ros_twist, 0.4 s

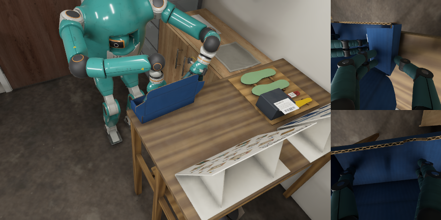R 569 -33 877, 11 0 -99, 8 100 1, 126, tips 0 -75 145, 12 74 147, -12 74 147. L 576 134 915, 9 -43 -90, 4 90 -43, 35, tips 0 26 146, 12 -27 147, -12 -25 147. Base. Camera 1224 -446 1716, -55 38 -74, 51 86 7

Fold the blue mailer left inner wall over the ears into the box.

right_twist: {linear: {x: 0.000, y: 0.000, z: 0.000}, angular: {x: 0.00, y: 0.00, z: 0.00}}
right_gripper: {position: 0.117}
right_thumb: {thumb_x: 0.000, thumb_y: 0.000, thumb_z: 0.000}
right_index: {index_x: 0.000, index_y: 0.000, index_z: 0.000}
right_middle: {middle_x: 0.000, middle_y: 0.000, middle_z: 0.000}
left_twist: {linear: {x: 0.021, y: -0.012, z: -0.047}, angular: {x: 0.80, y: -0.05, z: 0.09}}
left_gripper: {position: 0.034}
left_thumb: {thumb_x: 0.000, thumb_y: 0.000, thumb_z: 0.000}
left_index: {index_x: 0.000, index_y: 0.004, index_z: 0.000}
left_middle: {middle_x: 0.000, middle_y: 0.000, middle_z: 0.000}
cmd_vel: {linear: {x: 0.000, y: 0.000}, angular: {z: 0.000}}
